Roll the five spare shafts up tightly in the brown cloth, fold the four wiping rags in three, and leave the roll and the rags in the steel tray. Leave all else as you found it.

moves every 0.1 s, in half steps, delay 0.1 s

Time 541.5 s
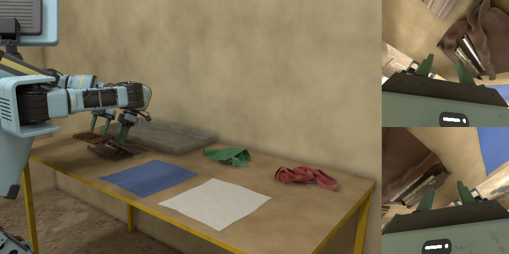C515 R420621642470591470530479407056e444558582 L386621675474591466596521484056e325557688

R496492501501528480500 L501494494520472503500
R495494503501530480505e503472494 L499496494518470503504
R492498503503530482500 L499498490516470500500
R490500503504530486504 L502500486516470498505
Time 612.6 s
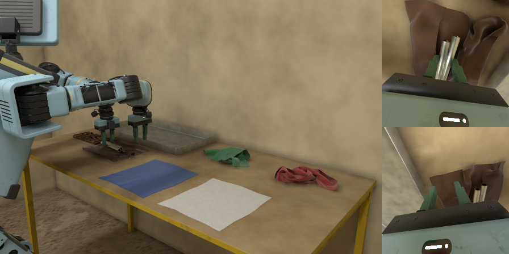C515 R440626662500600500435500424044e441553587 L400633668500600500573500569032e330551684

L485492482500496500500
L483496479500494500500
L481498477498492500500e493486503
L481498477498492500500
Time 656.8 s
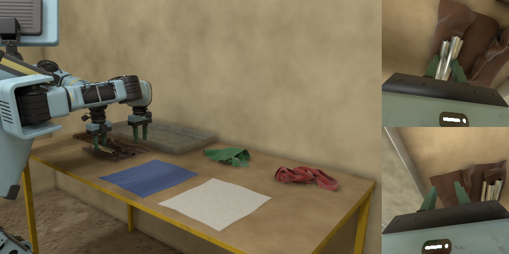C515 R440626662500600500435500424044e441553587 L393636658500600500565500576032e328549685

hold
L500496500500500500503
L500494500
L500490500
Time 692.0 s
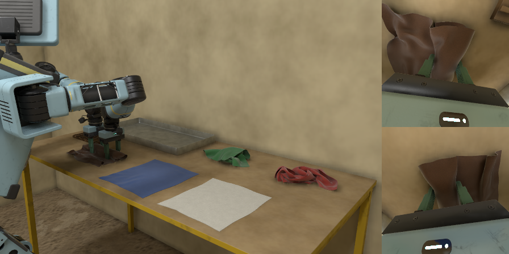C515 R410641644500600500435500424050e444553582 L388640663500600500565500576050e324551688

R502496500
L500496500
R500494500 L500492500e505488497
R500492500 L500492500e505488497
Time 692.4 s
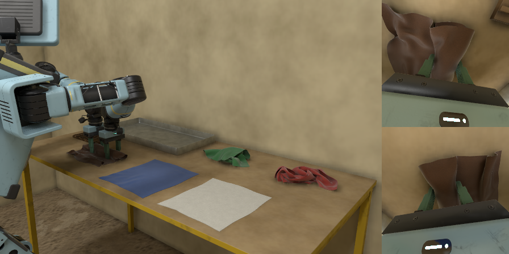C515 R410640644500600500435500424050e444553582 L388640663500600500565500576050e323551688

R500492500 L500490500
R500492500 L498492500
R500492500 L500492500
R500492500 L500492500
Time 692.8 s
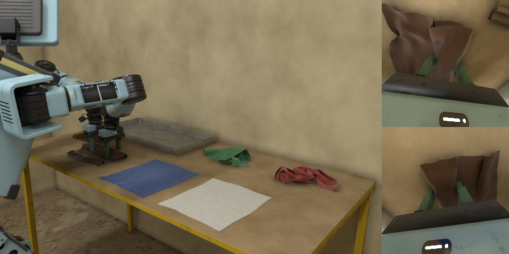C515 R410639644500600500435500424050e445552582 L388639663500600500565500576050e324549688

hold
R498496500 L498494500
hold
R500496500
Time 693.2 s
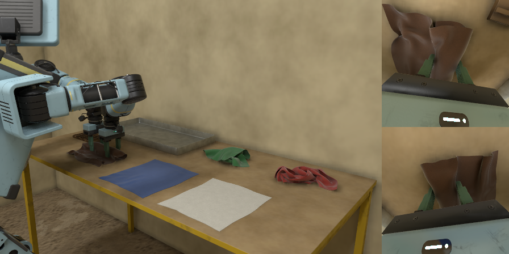C515 R410638644500600500435500424050e445552581 L388638663500600500565500576050e323549688

hold
hold
hold
hold
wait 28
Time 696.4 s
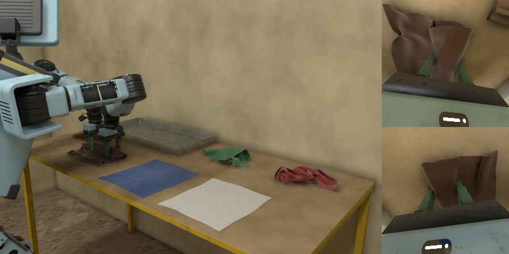C515 R410638644500600500435500424050e445552581 L388638663500600500565500576050e323549688

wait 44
R500496500 L500496500
R502492500 L502492500
R504486503 L504484503
R503480505 L504480503
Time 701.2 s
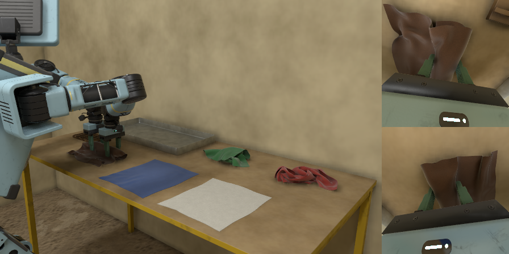C515 R411637644500600500435500424050e445552581 L388637663500600500565500576050e323549688

R503476505 L503476505
R505472505 L505472505
R507470507 L507470507
R509468509 L509468509
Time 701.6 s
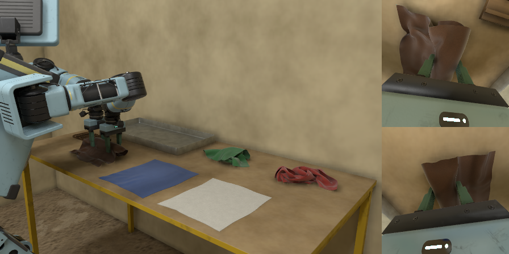C515 R412632646500600500435500424050e445550581 L389632664500600500565500576050e323547688

R512464514e496476501 L510462514
R515460518e493476505 L514460518
R519458521 L517458521
R521458523 L519458523
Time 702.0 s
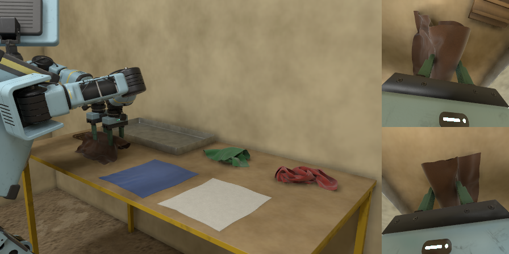C515 R414625649499600500435500424050e444546581 L392624667500600500565500576050e322544688

R523456526 L521456525
R523456524 L521456525e509480491
R523456526500500498500 L521456525
R525458526 L523458526
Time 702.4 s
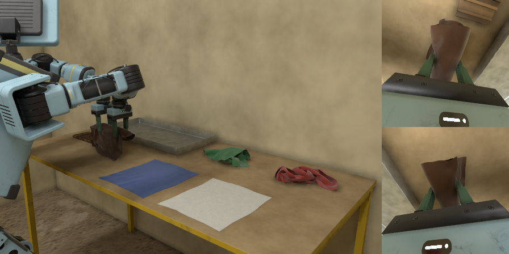C515 R419616654499600500435500424050e443543582 L397615673500600500565500576050e323541687

R526460528 L522458528
R526464528 L524462530
R526466528 L522466529
R525470526e483490520 L520470527
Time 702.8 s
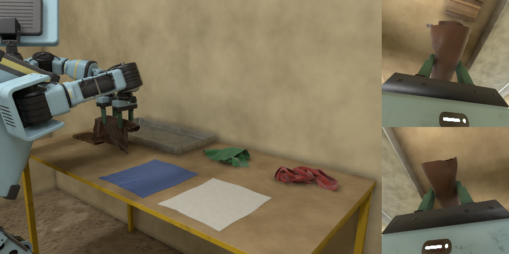C515 R424608660500600500435500424050e441541584 L402607679500600500565500576050e326539685

R517480519 L515480520
R511492510 L508492511
R502506498 L498506500
R495516491 L491516493
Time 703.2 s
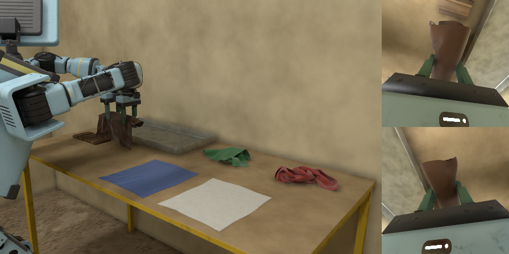C515 R427605664500600500435500424050e438540587 L405604682500600500565500576050e328539683

R488522484 L486522486
R485526482 L483526481e491500507
R481530477 L479528479e491498507
R481530477 L479530477
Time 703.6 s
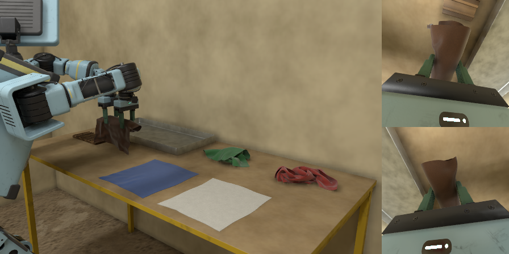C515 R424610661500600500435500424050e440542586 L402609679500600500565500576050e327540684

R479532475 L477532474
R478532472 L475532474
R479530475 L477528476
R483524479e505502495 L481524479
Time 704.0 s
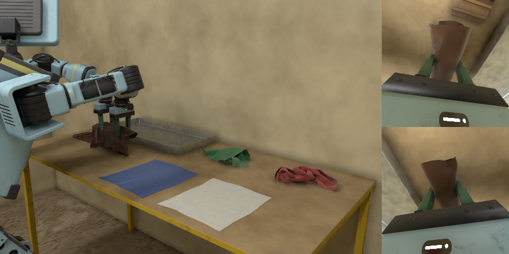C515 R420617656500600500435500424050e442544583 L398616674500600500565500576050e324541686

R488518484e503498496 L486516484
R492510489 L491510491
hold
R498500498 L498500498
